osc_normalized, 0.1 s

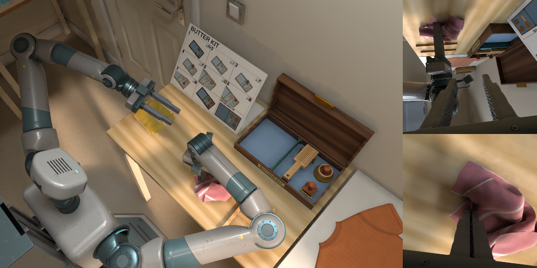R 473 -150 13, 0 0 -100, 26 -97 0, 2. L 511 32 222, 29 -88 -38, 95 31 0, 46. Base. Camera 98 -557 1259, 36 38 -85, 71 -71 -2

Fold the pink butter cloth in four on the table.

[0.000, 0.003, -0.003, 0.000, 0.000, 0.000, 0.92, 0.000, 0.000, 0.000, 0.000, 0.000, 0.000, 0.27, 0.000, 0.000, 0.000]
